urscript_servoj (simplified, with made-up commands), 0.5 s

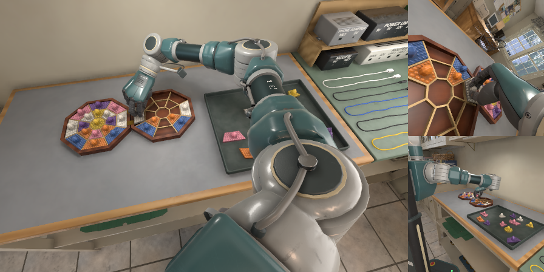R joints 71 51 -81 67 135 -78 -114, 563 -199 840, 16 32 -93, -42 88 23, 7, tips 15 33 124, 25 54 126, 6 57 126, -10 43 55, -22 42 51. Torso joints 635. Base. Head -46 57. Camera 102 -55 1343, 37 -39 -84, -72 -69 0
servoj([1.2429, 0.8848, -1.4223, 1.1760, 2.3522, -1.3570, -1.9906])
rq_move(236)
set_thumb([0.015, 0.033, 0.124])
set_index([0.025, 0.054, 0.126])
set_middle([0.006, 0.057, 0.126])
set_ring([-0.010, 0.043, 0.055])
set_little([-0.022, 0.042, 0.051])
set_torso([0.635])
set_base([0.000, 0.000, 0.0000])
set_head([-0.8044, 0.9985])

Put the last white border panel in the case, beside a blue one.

servoj([1.3491, 0.7858, -1.5343, 1.1122, 2.2380, -1.4378, -1.7952])
rq_move(255)
set_thumb([0.019, 0.046, 0.120])
set_index([0.022, 0.046, 0.123])
set_middle([0.006, 0.050, 0.122])
set_head([-0.8027, 0.9979])
